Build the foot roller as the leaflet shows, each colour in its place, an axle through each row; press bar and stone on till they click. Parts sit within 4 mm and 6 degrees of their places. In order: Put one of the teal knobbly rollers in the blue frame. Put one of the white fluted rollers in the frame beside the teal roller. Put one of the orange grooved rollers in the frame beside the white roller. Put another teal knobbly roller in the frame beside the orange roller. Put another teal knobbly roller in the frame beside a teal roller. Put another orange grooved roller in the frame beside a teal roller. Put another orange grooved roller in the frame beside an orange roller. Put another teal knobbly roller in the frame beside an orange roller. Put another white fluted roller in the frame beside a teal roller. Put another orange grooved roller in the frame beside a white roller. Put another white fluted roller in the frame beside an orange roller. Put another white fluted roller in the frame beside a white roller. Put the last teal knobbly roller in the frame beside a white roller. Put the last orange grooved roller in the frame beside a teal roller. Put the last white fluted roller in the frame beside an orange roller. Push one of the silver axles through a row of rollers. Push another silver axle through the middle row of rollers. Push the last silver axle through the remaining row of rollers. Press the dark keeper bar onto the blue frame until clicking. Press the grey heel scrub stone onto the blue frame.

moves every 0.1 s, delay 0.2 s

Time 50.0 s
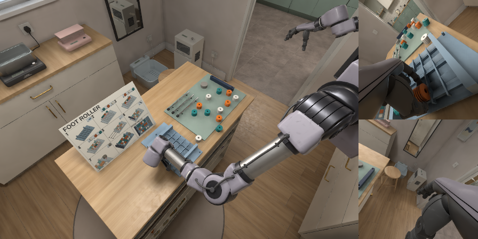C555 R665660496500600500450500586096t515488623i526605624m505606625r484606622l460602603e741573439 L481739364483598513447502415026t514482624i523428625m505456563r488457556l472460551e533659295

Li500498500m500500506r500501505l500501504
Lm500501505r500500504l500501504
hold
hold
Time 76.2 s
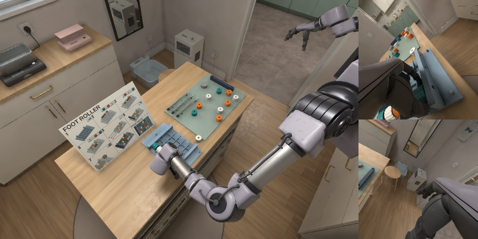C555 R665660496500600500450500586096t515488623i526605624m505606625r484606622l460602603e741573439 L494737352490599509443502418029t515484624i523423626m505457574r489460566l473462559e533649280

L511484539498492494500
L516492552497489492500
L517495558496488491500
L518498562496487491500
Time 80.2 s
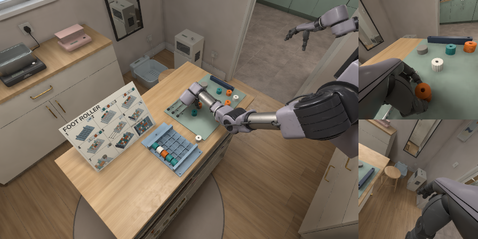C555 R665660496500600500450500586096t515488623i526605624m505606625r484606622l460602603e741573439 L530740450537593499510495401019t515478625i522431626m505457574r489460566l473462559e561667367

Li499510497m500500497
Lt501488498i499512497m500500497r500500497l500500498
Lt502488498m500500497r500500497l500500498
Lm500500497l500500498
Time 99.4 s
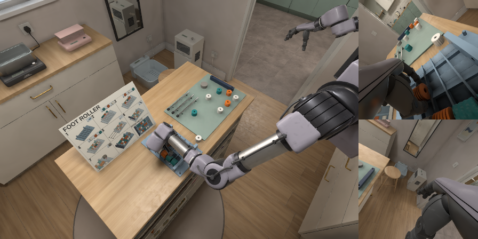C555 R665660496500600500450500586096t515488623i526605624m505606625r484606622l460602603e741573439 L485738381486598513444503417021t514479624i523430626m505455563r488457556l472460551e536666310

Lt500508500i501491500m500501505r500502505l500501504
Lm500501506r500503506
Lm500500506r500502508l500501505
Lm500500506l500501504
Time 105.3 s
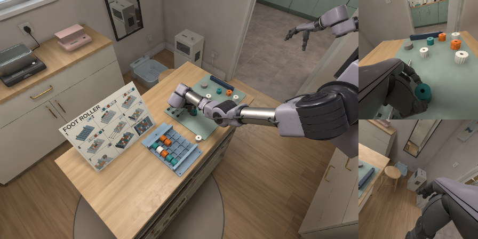C555 R665660496500600500450500586096t515488623i526605624m505606625r484606622l460602603e741573439 L522738436534593485474494403018t514477624i522432625m505456565r488459557l473461553e549661368

L501491484506500516500m500499499r500498499l500499499
L501491481508500519500
L501491478509500521500
L502495474510500522500
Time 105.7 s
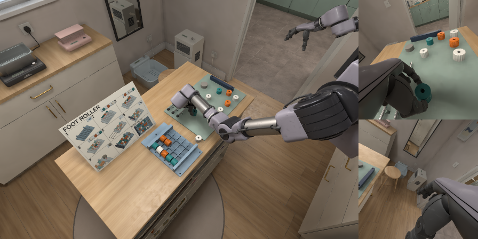C555 R665660496500600500450500586096t515488623i526605624m505606625r484606622l460602603e741573439 L521734432517598492475497403018t514477624i522432625m505456563r488457556l472461551e559675351

L501498474510500523500
L501502473510500524500
L500503475510500524500
L500505475510500523500
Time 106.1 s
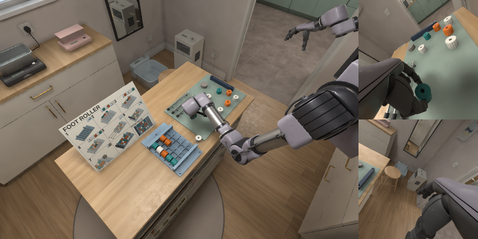C555 R665660496500600500450500586096t515488623i526605624m505606625r484606622l460602603e741573439 L520732422485599506476502403018t514477624i522432625m505455563r488457555l472460551e572683332

L500506476509500522500
L500510485506500514500
L500513495
L503513498
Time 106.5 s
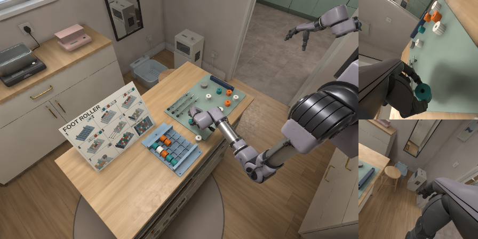C555 R665660496500600500450500586096t515488623i526605624m505606625r484606622l460602603e741573439 L519733412456588518474507404018t514477624i522432625m505455563r488457555l472460551e583685318

L508511496
L509508496498500495500
L507508497495500489500
L501505500492500483500t504489498
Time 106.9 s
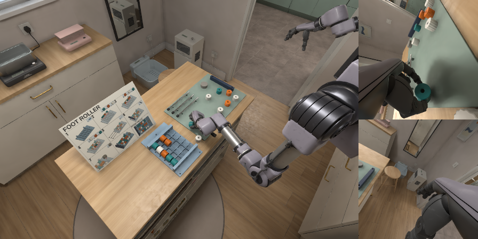C555 R665660496500600500450500586096t515488623i526605624m505606625r484606622l460602603e741573439 L522738411456588519474508404018t514477624i522432625m505455563r488457555l472460551e585685318

L498503501490500478500
L496503501489500475500
L496503500489500475500
L496504501489500475500
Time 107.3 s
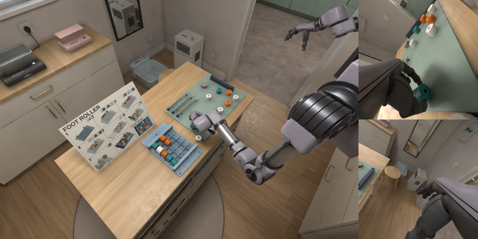C555 R664660496500600500450500586096t515488623i526605624m505606625r484606622l460602603e741573439 L522739411477597509476504403018t514477624i522433625m505455563r488457555l472460551e574684323

L497503500490500476500
L499496499494500484500
L499488497
L494483490501503502500t502490498i499509498
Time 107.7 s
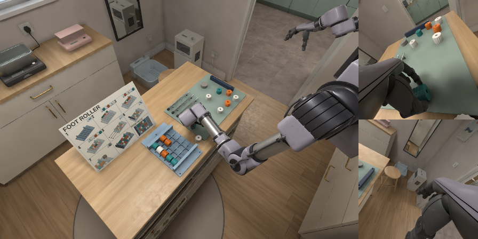C555 R664660496500600500450500586096t515488623i526605624m505606625r484606622l460602603e741573439 L522739411510599496476498403018t515477624i522433625m505455563r488457555l472460551e560680330

L486481483504505506500t501493499i499506499
L479481473506507509500t501494499i499505499m500500502r500501502l500500501
L475482468506509510500t501495499l500500502
L471486464507510511500t501494499i499507499m500500502r500501502
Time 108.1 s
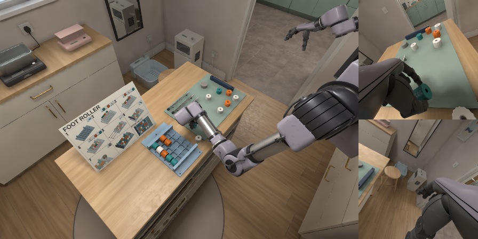C555 R665660496500600500450500586096t515488623i526605624m505606625r484606622l460602603e741573439 L518732406506600498471500404019t516477624i522432626m505455563r488457556l472460551e556679320

L470492462508510511500t501495499i499506499
L470498462507509511500t501494499m500501501
L472503464507508510500r500500501l500501500
L474506469506508509500t501495499m500500501l500501501
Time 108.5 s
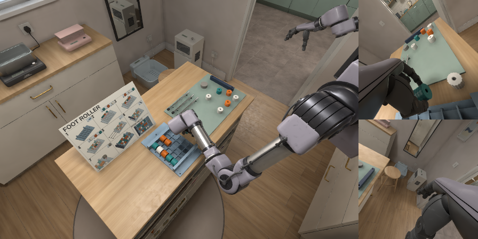C555 R664660496500600500450500586096t515488623i526605624m505606625r484606622l460602603e741573439 L506727391490599509458504409019t516478624i522432626m505455565r488458558l472460553e545670301

L477508471505507509500m500500501
L481507477505506508500
L485507480504505506500
L490504488
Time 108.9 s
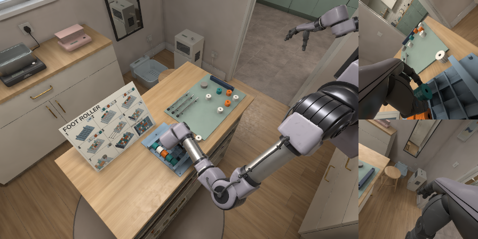C555 R664660496500600500450500586096t515488623i526605624m505606625r484606622l460602603e741573439 L495729379479596518448505415019t516478624i522432626m505456566r488458559l473461554e539661290

hold
hold
hold
hold
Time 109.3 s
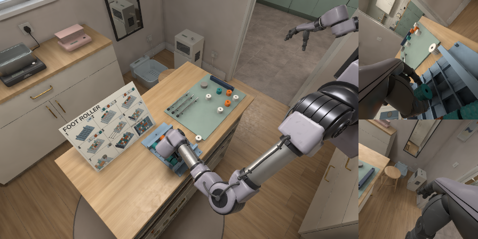C555 R665660496500600500450500586096t515488623i526605624m505606625r484606622l460602603e741573439 L492731375476595522445505417019t516478624i522432626m505456566r488458559l473461554e537659288

hold
Lt500494499r500501501
L501500500
hold
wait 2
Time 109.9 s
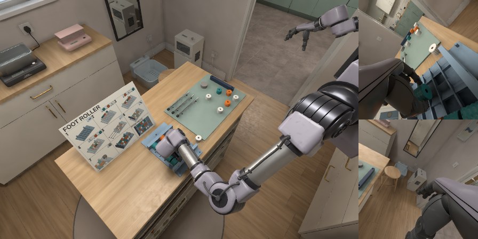C555 R665660496500600500450500586096t515488623i526605624m505606625r484606622l460602603e741573439 L492731375476595522445505417019t515478624i522432626m505456566r488459560l473461554e537659288

L500501499504500505500
L499504499508501509500
L501509497508501509500
L501512499506500506500
L502513498504500504500
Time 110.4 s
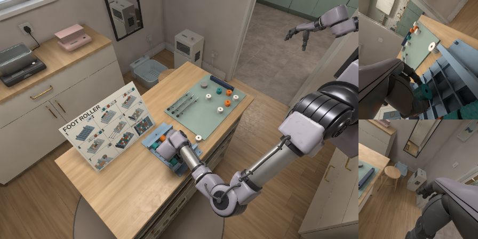C555 R665660496500600500450500586096t515488623i526605624m505606625r484606622l460602603e741573439 L491732375469591528444506418019t515478624i522432626m505456566r488459560l473461554e539658285

L501509499502500503500
L502505498500500501500
L503502498499500498500
L500500500494500493500
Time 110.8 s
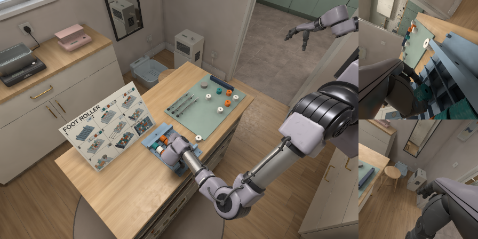C555 R665660496500600500450500586096t515488623i526605624m505606625r484606622l460602603e741573439 L492736374464587532443507418019t515478624i522432626m505456566r488459560l473461554e542660285

L497499502490500489500
L496500505489500487500
L496502504490500489500
L497503504493500493500
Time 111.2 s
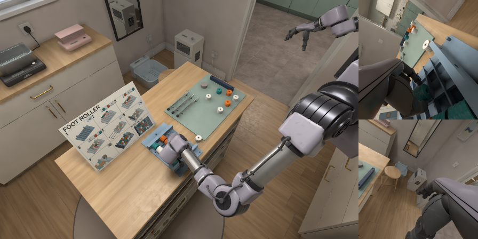C555 R665660496500600500450500586096t515488623i526605624m505606625r484606622l460602603e741573439 L492736374474593524444505417019t515478624i522432626m505456566r488459560l473461554e539662291

L497503502496500496500
hold
L500501500
hold
